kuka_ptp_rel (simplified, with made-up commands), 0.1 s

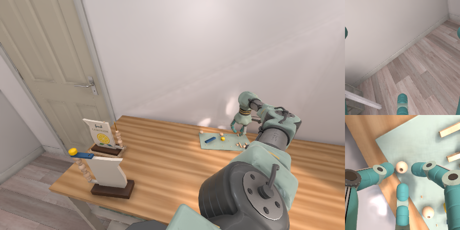R joints 112 108 -115 48 111 -95 -91, 77 -847 826, -5 -10 -99, 45 89 -12, 28, tips 0 -22 147, 19 11 147, -19 11 146. L joints 4 71 62 133 -138 106 -95, 379 486 1234, 97 4 -25, 6 -100 4, 142, tips 0 82 147, 71 -41 147, -71 -41 147. Torso joints 317. Base. Head -56 33. Camera 71 -75 1372, 47 -70 -54, -83 -56 0

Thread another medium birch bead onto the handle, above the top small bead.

R: PTP_REL {A1 0.83, A2 -0.40, A3 -1.77, A4 -1.15, A5 0.34, A6 1.04, A7 -1.04}
R: GRIP(27.6)
